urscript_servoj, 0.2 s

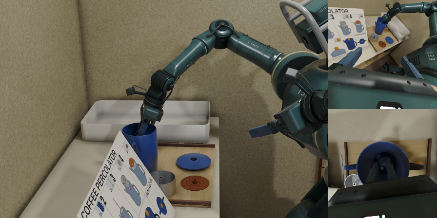R joints -60 146 48 92 -86 50 53, 589 -205 142, 42 2 -91, 4 -100 0, 21. L joints -5 68 66 136 -47 86 6, 257 257 372, 44 -74 -50, -79 -59 17, 110. Torso joints 325. Base. Camera 507 1196 771, 0 -93 -36, -100 2 -4
servoj([-1.0495, 2.5509, 0.8381, 1.6112, -1.4978, 0.8745, 0.9211]) # right
rq_move(206) # right
servoj([-0.0901, 1.1902, 1.1502, 2.3734, -0.8233, 1.5027, 0.1132]) # left
rq_move(0) # left
set_torso([0.325])
set_base([0.000, 0.000, 0.0000])

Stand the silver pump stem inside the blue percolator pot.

servoj([-1.0506, 2.5508, 0.8397, 1.6080, -1.4950, 0.8748, 0.9169]) # right
rq_move(195) # right
servoj([-0.0901, 1.1922, 1.1486, 2.3724, -0.8237, 1.5011, 0.1127]) # left
